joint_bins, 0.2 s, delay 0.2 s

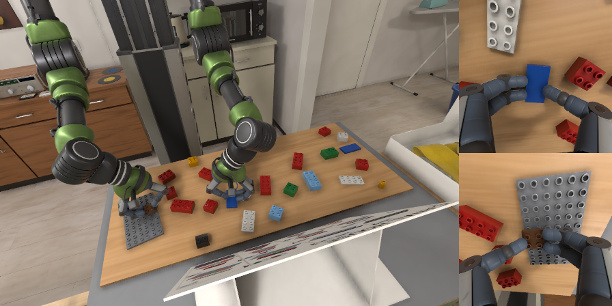R joints -18 21 54 43 -79 81, 525 7 35, -2 3 -100, 30 -95 -3, 21, tips 0 -20 128, 12 18 131, -12 18 131. L joints 12 15 61 37 -91 67, 518 246 15, -1 0 -100, -12 -99 0, 21, tips 0 19 129, 12 -19 131, -12 -19 130. Torso joints 822. Camera 941 231 547, -76 4 -64, 13 99 -9

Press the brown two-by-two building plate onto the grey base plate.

128 131 121 129 131 125 13 128 128 128 128 128 128 128 128 128 128 128 128 128 128 128 13 128 128 128 128 128 128 128 128 128 128
